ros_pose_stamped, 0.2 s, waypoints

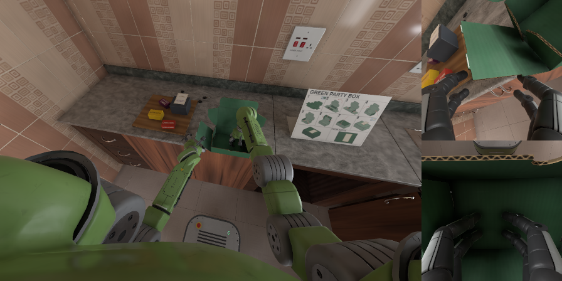R 593 -50 899, 1 0 -100, -2 100 0, 34, tips 18 -25 146, 18 25 146, -18 25 147, -18 -25 146. L 516 202 940, 72 17 -67, -31 -78 -54, 86, tips 18 52 146, 18 -50 147, -18 -50 146, -18 50 147. Base. Head 12 56. Camera 99 16 1632, 55 12 -83, 21 -98 0
right_pose: {position: {x: 0.5928, y: -0.0500, z: 0.8986}, orientation: {x: -0.012, y: 1.000, z: 0.002, w: 0.004}}
right_gripper: {position: 0.0343}
right_thumb: {thumb_x: 0.0185, thumb_y: -0.0253, thumb_z: 0.1465}
right_index: {index_x: 0.0184, index_y: 0.0251, index_z: 0.1464}
right_middle: {middle_x: -0.0184, middle_y: 0.0253, middle_z: 0.1466}
right_ring: {ring_x: -0.0184, ring_y: -0.0254, ring_z: 0.1465}
left_pose: {position: {x: 0.5163, y: 0.2016, z: 0.9398}, orientation: {x: -0.875, y: 0.262, z: -0.352, w: 0.205}}
left_gripper: {position: 0.0859}
left_thumb: {thumb_x: 0.0178, thumb_y: 0.0517, thumb_z: 0.1460}
left_index: {index_x: 0.0184, index_y: -0.0502, index_z: 0.1466}
left_middle: {middle_x: -0.0184, middle_y: -0.0501, middle_z: 0.1465}
left_ring: {ring_x: -0.0184, ring_y: 0.0499, ring_z: 0.1467}
base: {forward: 0.0000, left: 0.0000, turn_left: 0.000}
head: {pan: 0.211, tilt: 0.979}

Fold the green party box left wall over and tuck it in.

right_pose: {position: {x: 0.5898, y: -0.0510, z: 0.8892}, orientation: {x: -0.012, y: 1.000, z: 0.000, w: 0.004}}
right_gripper: {position: 0.0381}
right_thumb: {thumb_x: 0.0183, thumb_y: -0.0252, thumb_z: 0.1461}
right_index: {index_x: 0.0184, index_y: 0.0291, index_z: 0.1482}
right_middle: {middle_x: -0.0184, middle_y: 0.0273, middle_z: 0.1473}
right_ring: {ring_x: -0.0184, ring_y: -0.0265, ring_z: 0.1476}
left_pose: {position: {x: 0.5456, y: 0.1752, z: 0.9609}, orientation: {x: -0.795, y: 0.450, z: -0.328, w: 0.242}}
left_gripper: {position: 0.0845}
left_thumb: {thumb_x: 0.0185, thumb_y: 0.0507, thumb_z: 0.1468}
left_index: {index_x: 0.0184, index_y: -0.0505, index_z: 0.1465}
left_middle: {middle_x: -0.0184, middle_y: -0.0503, middle_z: 0.1469}
left_ring: {ring_x: -0.0184, ring_y: 0.0507, ring_z: 0.1466}
base: {forward: -0.0003, left: 0.0000, turn_left: 0.000}
head: {pan: 0.208, tilt: 0.979}
